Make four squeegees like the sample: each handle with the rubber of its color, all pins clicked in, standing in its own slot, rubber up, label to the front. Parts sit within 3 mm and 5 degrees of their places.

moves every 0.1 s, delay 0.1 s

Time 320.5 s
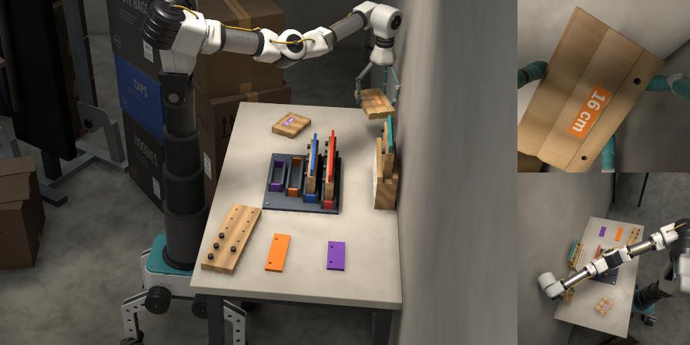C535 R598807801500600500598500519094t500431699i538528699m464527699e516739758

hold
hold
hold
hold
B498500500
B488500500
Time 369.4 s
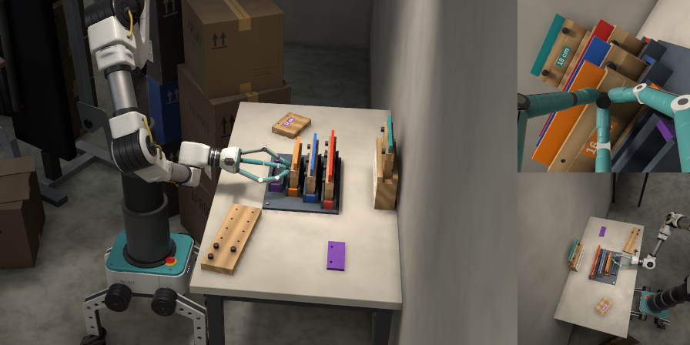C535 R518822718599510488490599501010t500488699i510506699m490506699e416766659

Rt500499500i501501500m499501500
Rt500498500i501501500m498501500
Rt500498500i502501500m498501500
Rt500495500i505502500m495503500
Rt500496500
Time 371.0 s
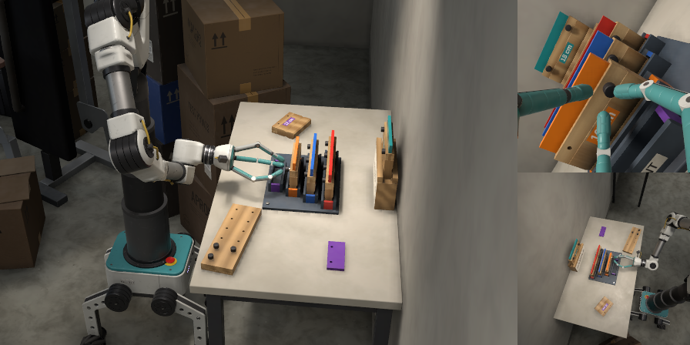C535 R513821721599510489490599501026t500480699i516510699m483510700e414767659

R510497503e507498501
R512497500e508496500
R515497500
R516497500
R515498500
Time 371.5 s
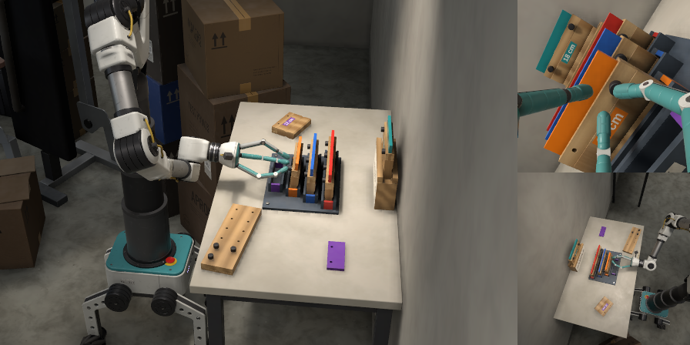C535 R518820722599510488490599501025t500480699i516509698m483510700e417767660

R515497499i501501502
Ri501502503
R513497500i502502504
Ri503503505
hold
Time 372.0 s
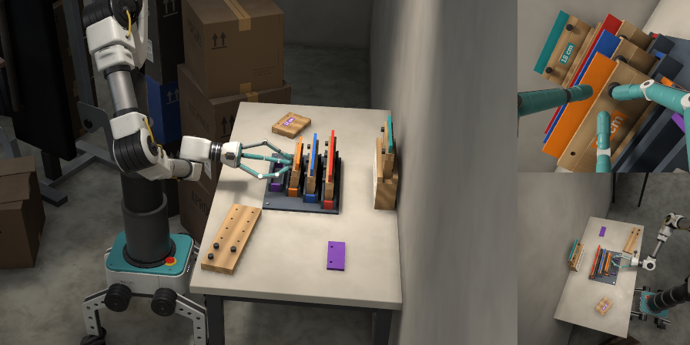C535 R519820722599511488489599501025t500480699i515508696m483510700e417767660

Ri504503506
hold
R511498501
R509498501i505504506
R504497501
R496496502500499501500i505505506
R487493499500499507500
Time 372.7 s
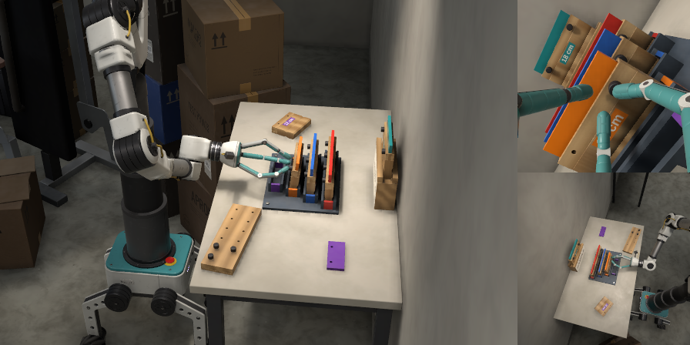C535 R518819722599511488489599501025t500480699i516509699m483510700e417767660

R478489494501499515500
R471485484503499526500
R470483473504500535500i498498497e479442455
R474483465505500541500i497497496
R480487461505500543500
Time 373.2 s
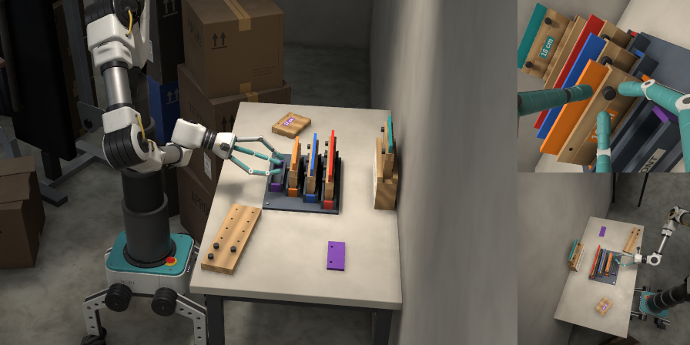C535 R509817716591541489460591505028t500480699i519512702m483510700e410751647

R484489460505499543500
R486491461504499541500
R487493462504500539500
R488494462504500538500
R489495460505501538500
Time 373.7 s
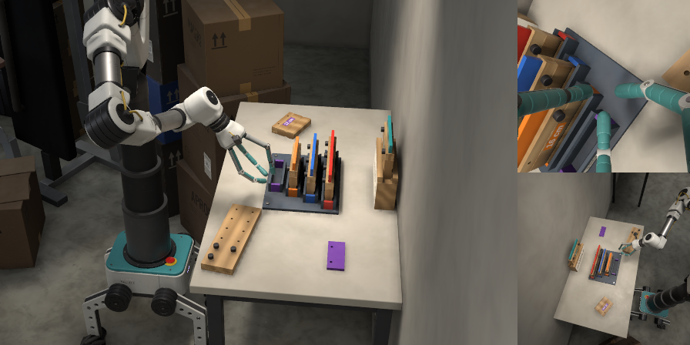C535 R502817700558581492420559509026t500480699i517510700m483510700e407731638

R489495458505501538500
R486496453505500535500
R483496447504500531500
R479499440503500522500
R476502434502500514500
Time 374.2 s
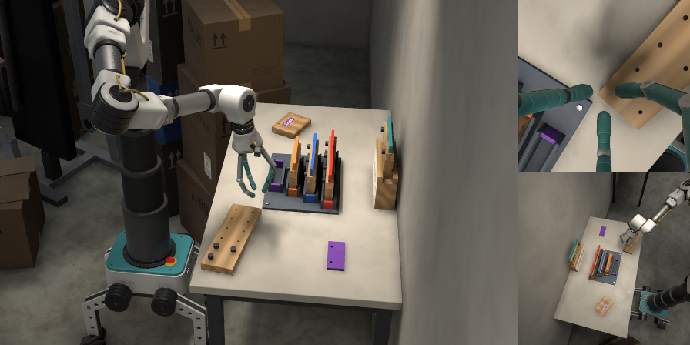C535 R495817681513599498401513511026t500480699i517510700m483510700e410721636

R473510431
R474517430
R476524435
R479526443
R484522457
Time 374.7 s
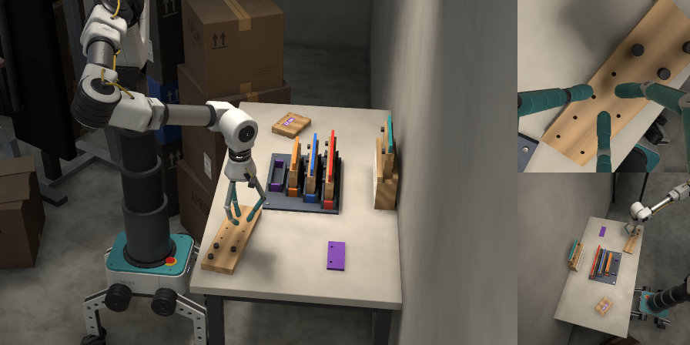C535 R483823651500600500401500511026t500480699i517510700m483510700e399715634

R488515471
R492508484
hold
hold
hold
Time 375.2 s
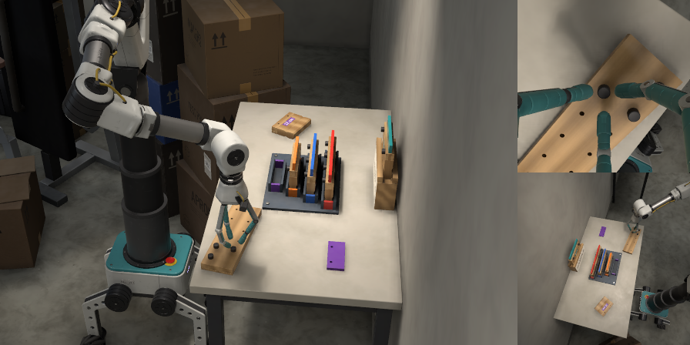C535 R479829641501600500401501511026t500480699i517510700m483510700e397714634

hold
R500502502
R500507502
R500513503500500501500
R499516502
R499515502
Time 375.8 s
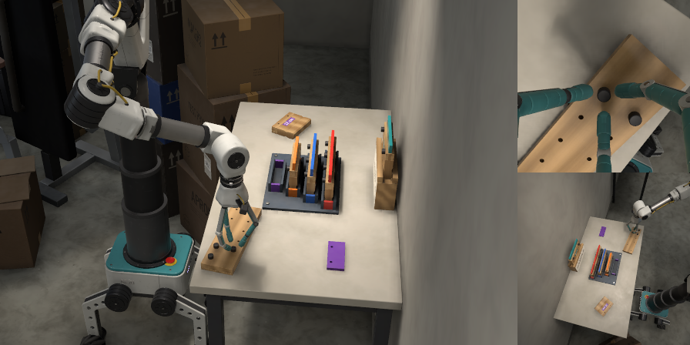C535 R480832641500600500401500511026t500480699i517510700m483510700e398715634

R499511501
hold
R499502501
hold
hold
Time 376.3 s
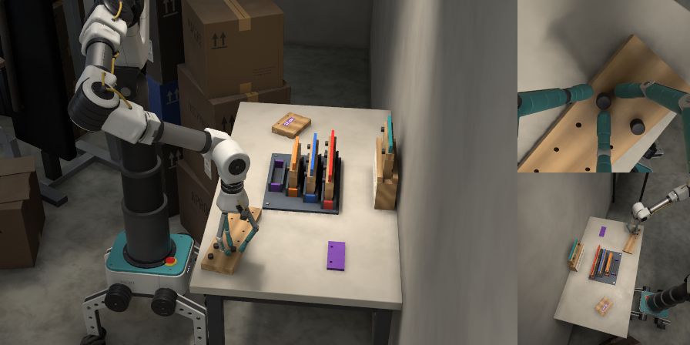C535 R480836641500600500401500511026t500480699i517510700m483510700e400717634

hold
Rt500502501i497498500m503498500
Rt500504501i495497500m505497500
Rt500505500i495497500
Rt500506500i495497500m505497500
Rt500506500i495497500m505497500
Rt500505500i495497500m505497500
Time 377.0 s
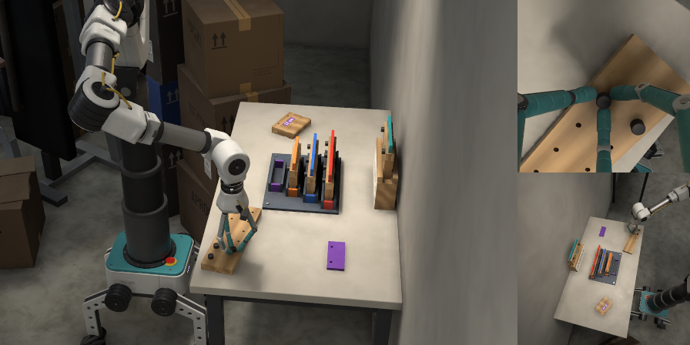C535 R480836641500600500401500511014t500486700i512507700m489507700e400717634

Rt500504499i494497498m505497498
Rt500508496i488493494m511493494
Rt500514494i482489491m517490491
Rt500514494m518490492
R499498501
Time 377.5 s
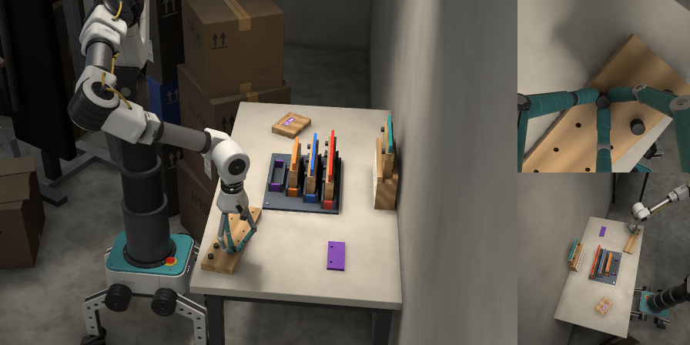C535 R480836641500600500401500511010t500488699i510506700m490506699e400717634

R499496501m517490493
R499492502
R500484504500500499500
R500477507500500497500
R501472518500500494500
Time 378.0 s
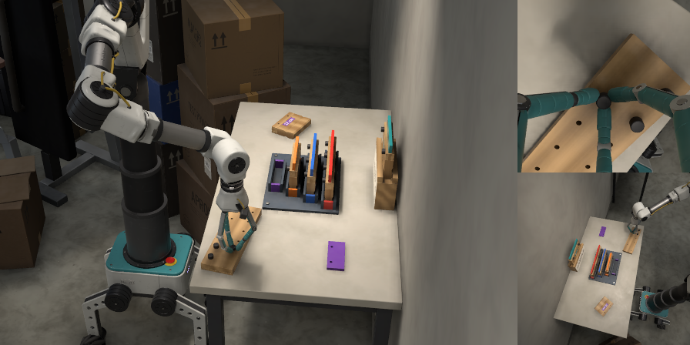C535 R480834641500600500401500511010t500488699i510506700m490506699e399716634

R502471532499500489500
R503474549498500483500
R504479563497500478500
R505483574498500474500
R506486580498500472500
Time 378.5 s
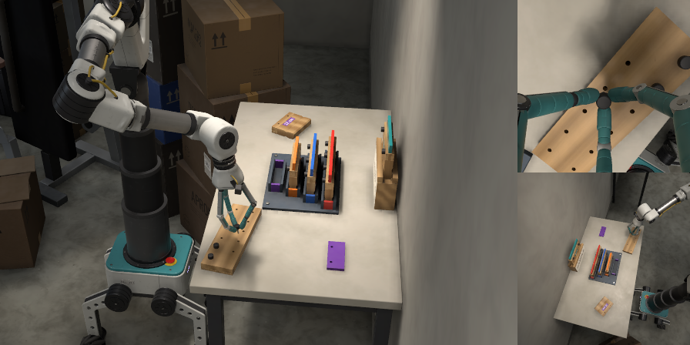C535 R483823657520598496403521511010t500488699i510506700m490506699e390711634

R507488583499500471500
R508489585499499470500
R509491585499499470500e523534504
R511494584498499469500e533550509
R516497583498499469500
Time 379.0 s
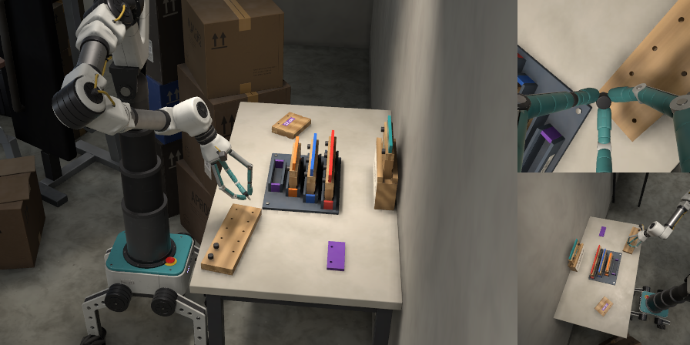C535 R488819686553585492416553510010t500488699i510506700m490506699e393718634

R518501583498499468500
R519503582498500468500
R519504581498500468500
R519504580497500469500e537582557
R520505577497500470500t500512496i482489492m516489493e535573562
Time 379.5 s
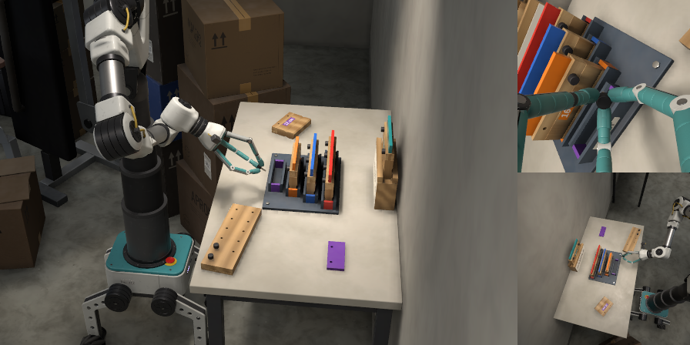C535 R498818718583555490446584506010t500488699i510506700m490506699e411750646

R523506567497500472500
R525508553498500475500
R526509535498499480500
R524509519499499485500
R520507508499499490500
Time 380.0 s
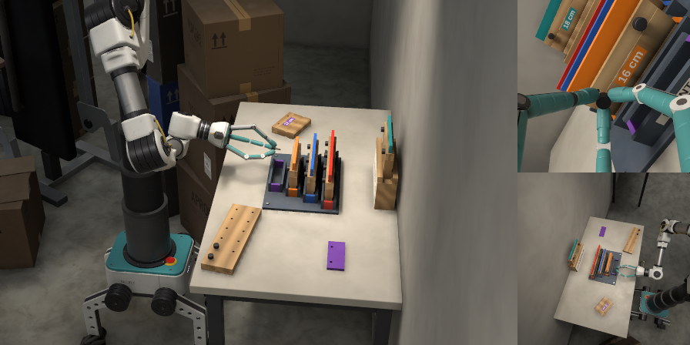C535 R509819743597520488481598502010t500488699i510506700m490506699e424774670

R514505502499500494500
R508502501
R504501501500500499500
R501500501
hold
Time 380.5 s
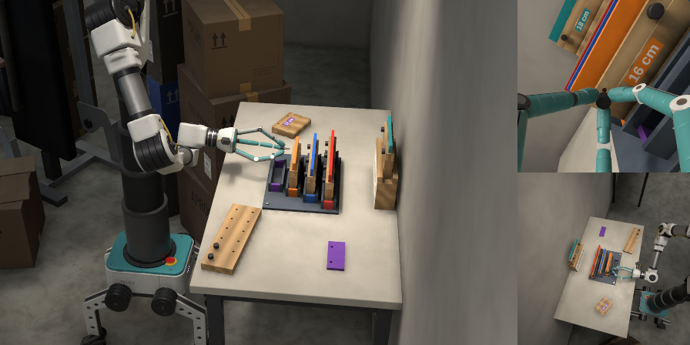C535 R515821745599510488490599501010t500488699i510506700m490506699e426777674

hold
R501499500
R503500500499500500500
R504500500
R505500501
R507499501
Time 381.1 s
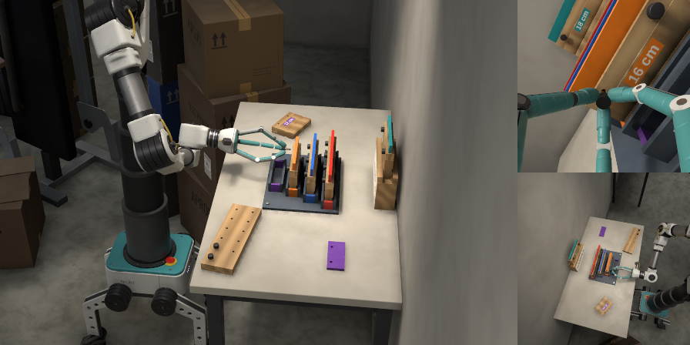C535 R516821744599510488490599501010t500488699i510506700m490506699e427777674

R508500500
R510500500
R510499500
R508499500
hold
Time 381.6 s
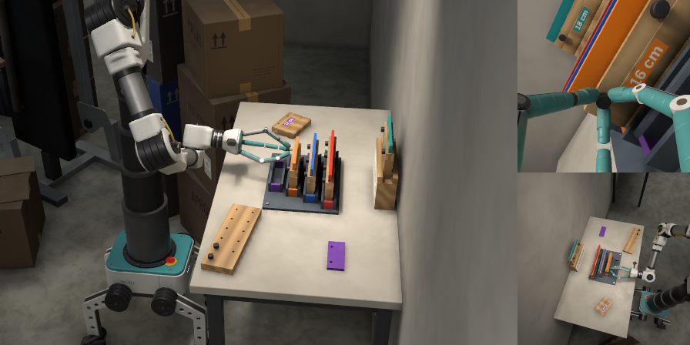C535 R520822744599510488490599501010t500488699i510506700m490506699e428776675

R501499501
hold
hold
Rt500506498i491494496m508494497
Rt500499500i500500501m500500501
Ri501500500m499500500
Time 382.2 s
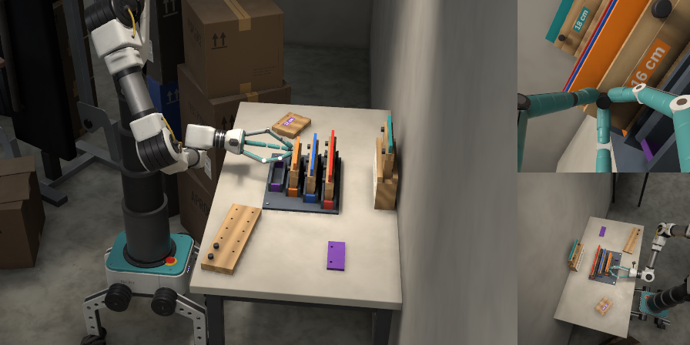C535 R521822744599510488490599501011t500488699i510506700m490506699e428776675

Rt500499500i501501500m499501500
Rt500498500i501501499m499501499
Rt500497500i502501500m498501500
Rt500495500i506503500m495502500
Ri505502500
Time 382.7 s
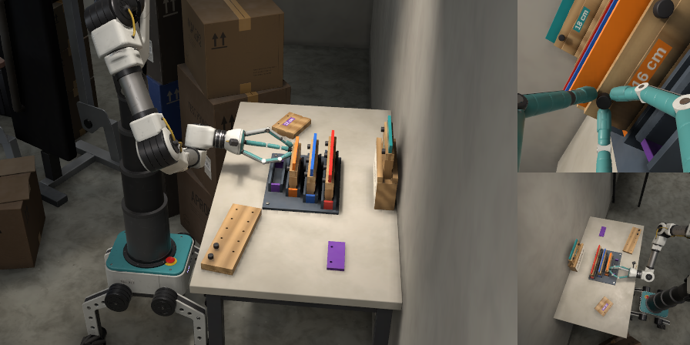C535 R521822744599510488490599501018t500484699i513508700m487508699e428776675

hold
hold
R496499501
R491500502e499499498
R486500502e497499497
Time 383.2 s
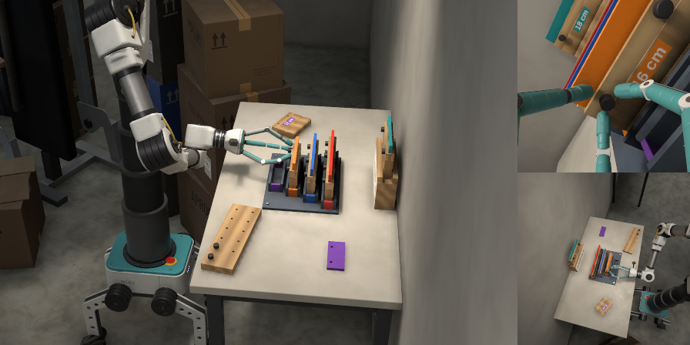C535 R520822744599510488490599501026t500481699i517510700m483509700e428776675

R484500503
R487498506
R493494514
R499492516
R504493512
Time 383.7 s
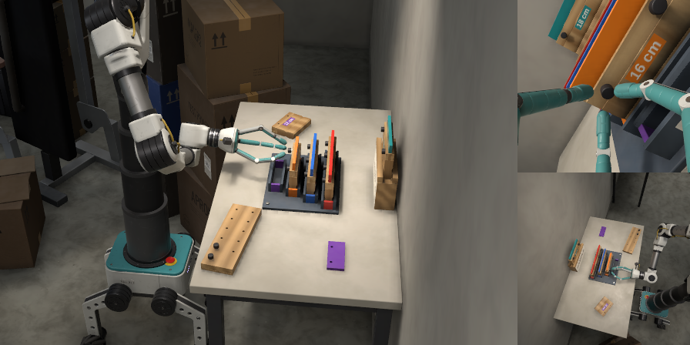C535 R516821747599510489490599501026t500481699i517510700m483509700e428777676

R508496505
R511497501
R514497500
R517497500
R517497500
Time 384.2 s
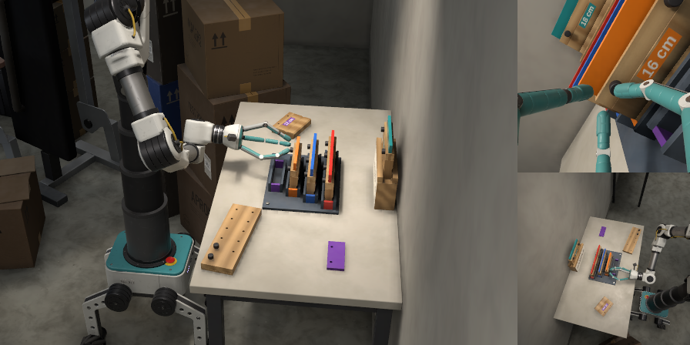C535 R521820748599510488490599501025t500481699i517509699m483509700e430777677

R515498499
R515497499
hold
Ri501502504
hold
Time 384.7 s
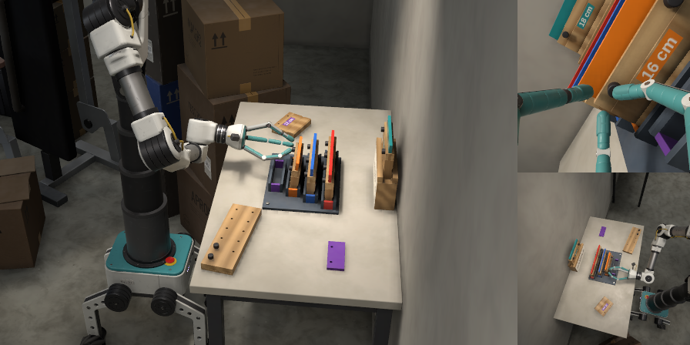C535 R522820747599511487489599501024t500481699i515509696m483509700e430777678

Ri502502505
R512498501i503502506
Rt500496501i507505506m496502500
R510498501t500490501i513509506m492505500
R508498501t500485500i520513505m487508500
R502498501t500483500i528517505m485509500e502496495
R494497501500499502500t500483500i535522503m485509500
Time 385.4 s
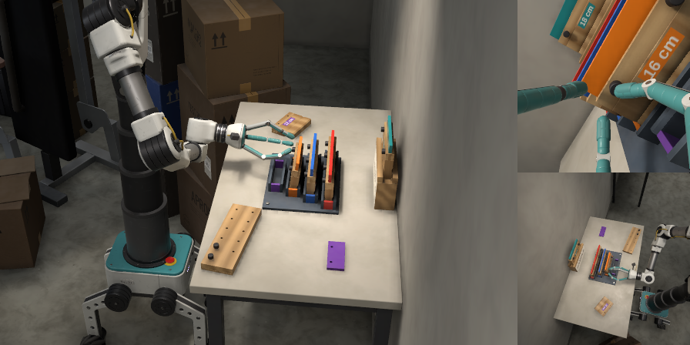C535 R522819748599511488489599501039t500471700i518510698m476514700e430777678

R485494501501500508500t500483500i543526501m485509500
R477489504503500516500t500483500i523514497m485509500
R475484510504501526500t500483500i506503498m484509500
R481482514505502535500t500483500i501500500m484509500e504491492
R492485518507502542500t500483499i505502500m485509499e519491502
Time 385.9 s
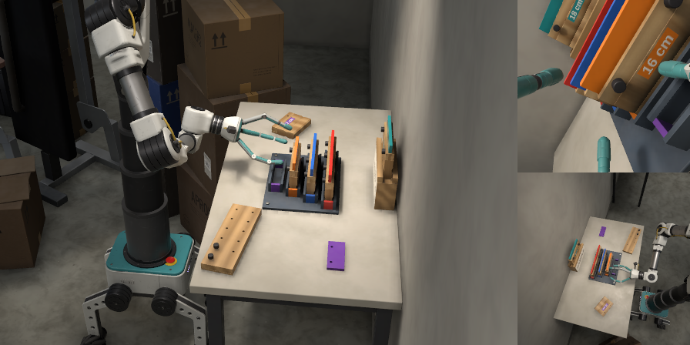C535 R515817750594531488470595505112t500440700i559535699m449530700e429775674

R501488520508503546500t500483499i510505500m485509499e533490511
R506490522508503548500t500483500i513507500m485509500
R508491524508502549500t500488500i511506500m488506500
R508492524508502549500
R509493525508503548500t500498500
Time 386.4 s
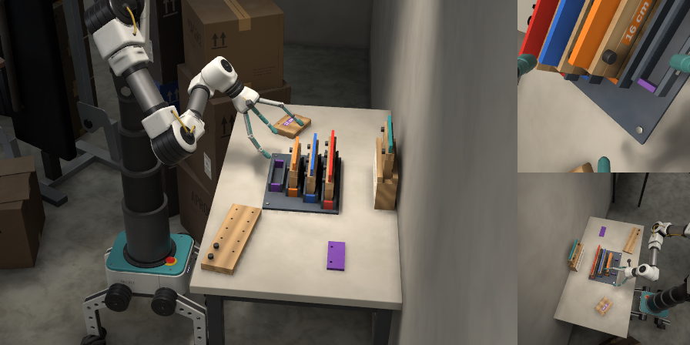C535 R515817756562578490424563516156t500416700i573542700m427542700e441772679

R510494530508504544500e553476537
R511495537508506538500e554468537
R513495549507509528500e554462538
R514496558505512518500e548466544
R515499567503514510500
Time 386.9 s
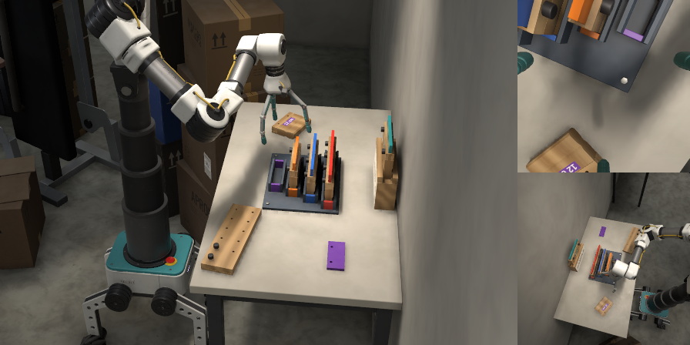C535 R517817769509600498404509526160t500414700i575543700m425543700e463762695

R515503571502515504500
R515510572501515501500
R514517569500514500500
R513524561500512499500
R511526551500510499500
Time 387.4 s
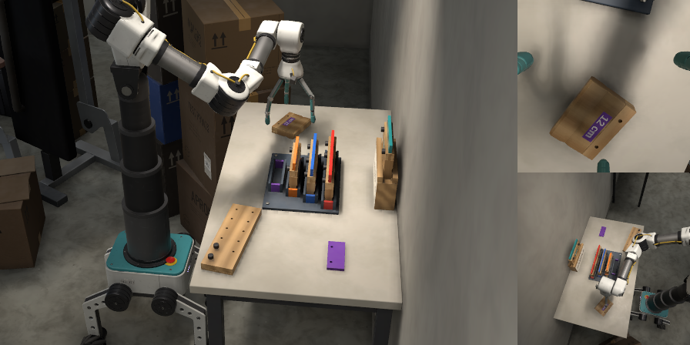C535 R523820797499600500411500545160t500414700i575543700m425543700e475757720

R507522537501508499500
R505515525
R502508513500503499500
hold
hold
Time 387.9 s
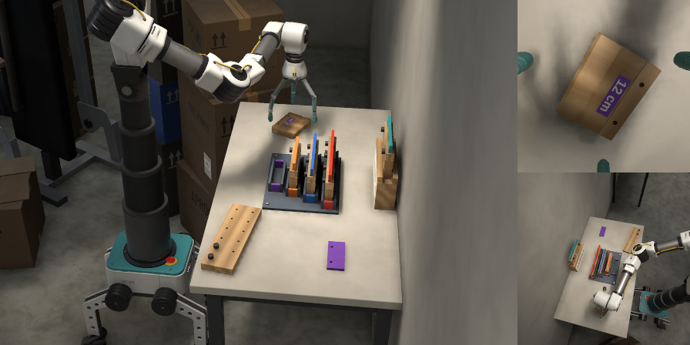C535 R527828812499600499416500554160t500414700i575543700m425543700e475757736

hold
R499499501
hold
R499501501
R499505501501500500500
R499513501
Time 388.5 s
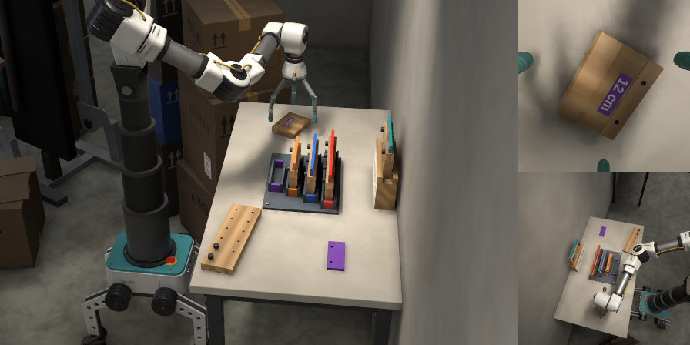C535 R527829812500600500416500555160t500414700i575543700m425543700e475758737

R499520501
R499525501
R499525501500500499500
R499521501
R499514501
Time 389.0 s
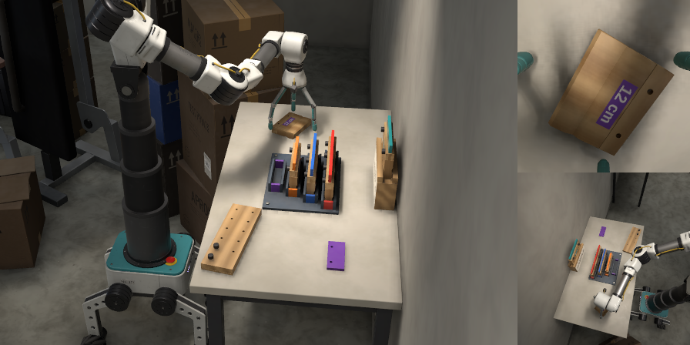C535 R527838812500600500416500555160t500414700i575543700m425543700e473761738

R499508501
hold
hold
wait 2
Rt500506500i495497500m505498500
Rt500511500i490495500m510495500
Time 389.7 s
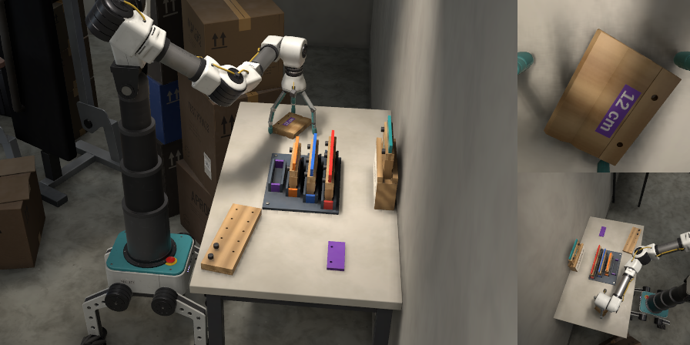C535 R527840812501600500416500555160t500414700i575543700m425543700e472761738

Rt500512500i490494500m510494500
Rt500512500i490494500m510494500
Rt500502501i497498501m503498501
Rt500503501i492496502m508496502
Rt500502501
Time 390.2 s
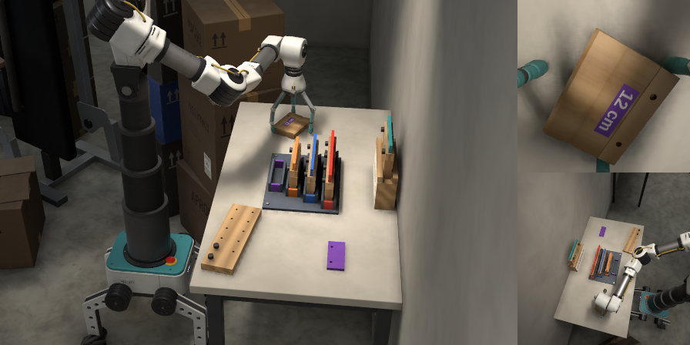C535 R527840812501600500416500555134t500428700i565536700m435536700e472761738

Rt500505500i490496501m510496501
hold
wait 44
R500497500
R500494500
R501488499
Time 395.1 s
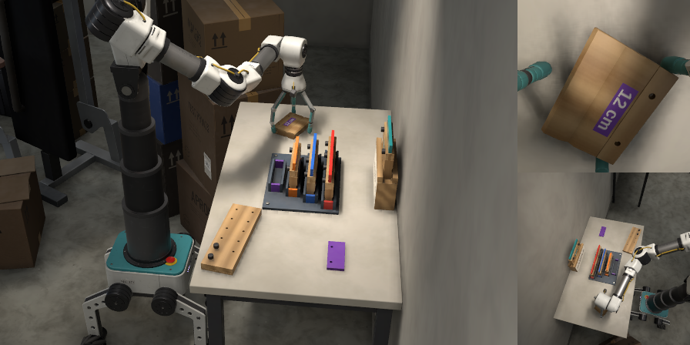C535 R527840812501600500416500555129t500433700i564535700m436535700e472761738

R502483499
R504477498
R506472497
R508467496
R509464495
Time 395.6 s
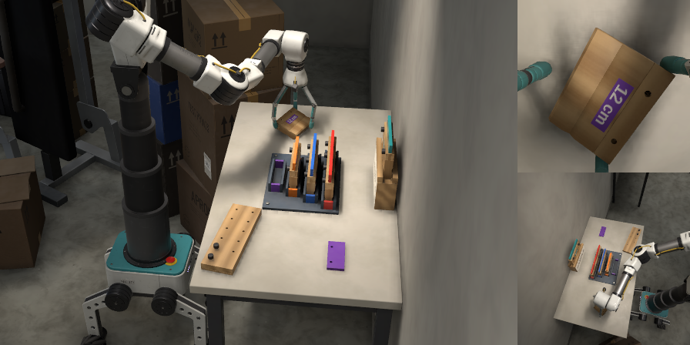C535 R529832811501600500416501555129t500433700i564534700m436534700e475758736

R508463495
R507465496
R504471497
R502477499
R500485499
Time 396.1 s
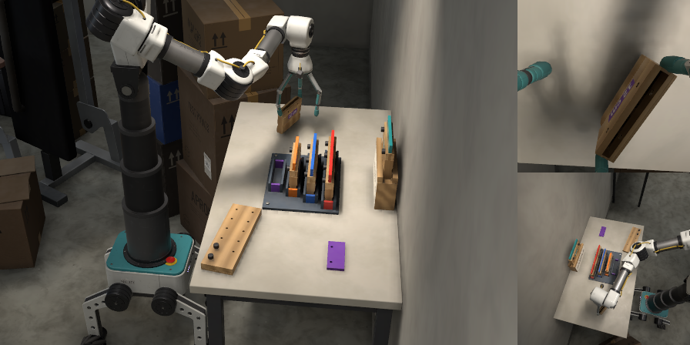C535 R532820809501600500416501555129t500433700i564534700m436534700e477754734

R500492500
hold
hold
hold
hold
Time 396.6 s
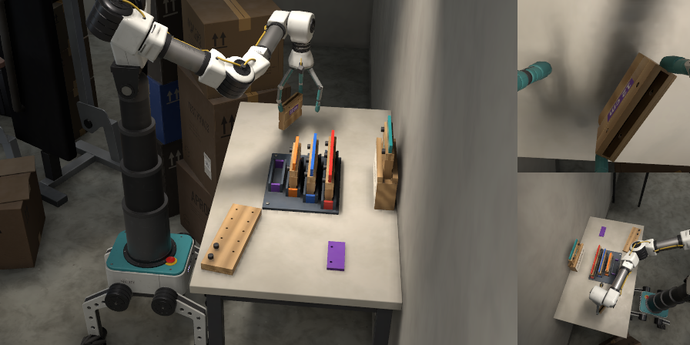C535 R532817809501600500416500555129t500433700i564534700m436534700e478752734

hold
hold
R495496498500504500500
R490492493500509500500
R482485484500518500500
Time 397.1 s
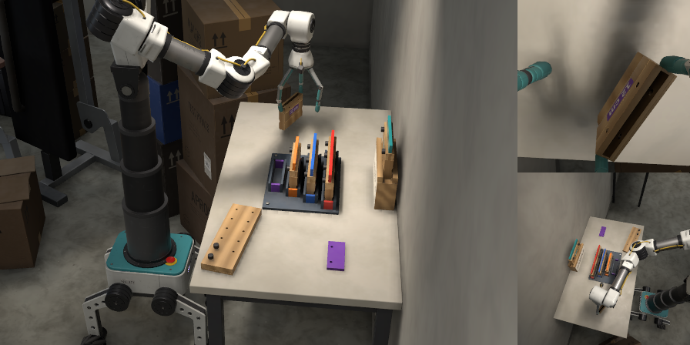C535 R532816808501600500417501556129t500433700i564534700m436534700e478753733

R475478477499526500500e496506470
R467472468499535500500e500497457
R462469463498542500500e503486448
R460471458498546500500e505478444
R461476457498548501500e504472444
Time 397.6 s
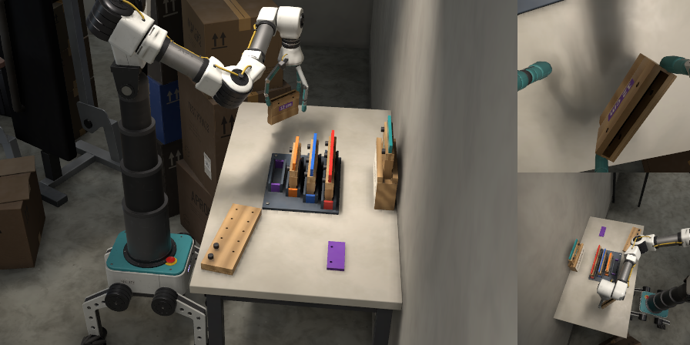C535 R522808799502600499443502582129t500433700i564534700m436534700e477754720

R465483456498548501500e503467444
R469489456498548501500e501464446
R474494456498548502500e500460448
R478497455498549502500e495466451
R482497454498549502500e488480455
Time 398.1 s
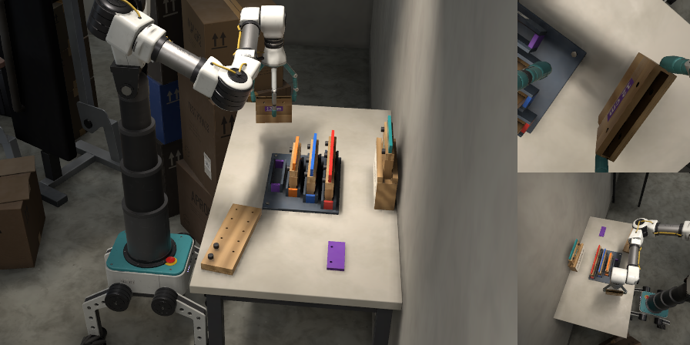C535 R508802778500600496514504599129t500433700i564534700m436534700e477738694

R486498454498549502500e482493458
R490497454499548502500
R493497454499548502500
R494497453499548502500
R494498453498548503500
